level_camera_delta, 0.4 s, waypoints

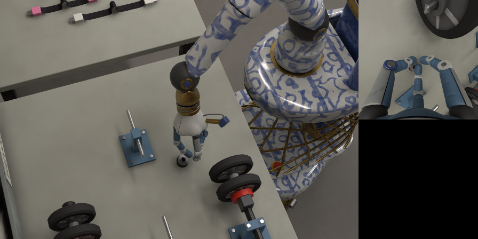R 86 1474 679, 13 90 -41, -68 -22 -70, 9, tips 0 -13 147, 11 6 147, -10 6 147. Base. Camera 1537, 3 88 47, 100 -3 0

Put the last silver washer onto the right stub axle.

R474494501537500512535t500483500i515509500m484509500
